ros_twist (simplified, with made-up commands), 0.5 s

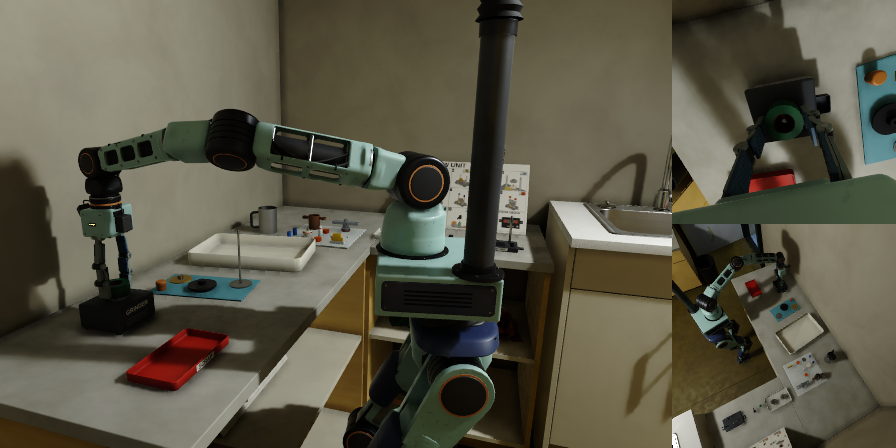R 700 0 95, 0 0 -100, -12 -99 0, 57. Camera 81 944 494, 11 -96 -24, -99 -12 1

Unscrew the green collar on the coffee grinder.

twist: {linear: {x: 0.000, y: 0.000, z: -0.002}, angular: {x: 0.00, y: -0.01, z: 1.56}}
gripper: {position: 0.042}
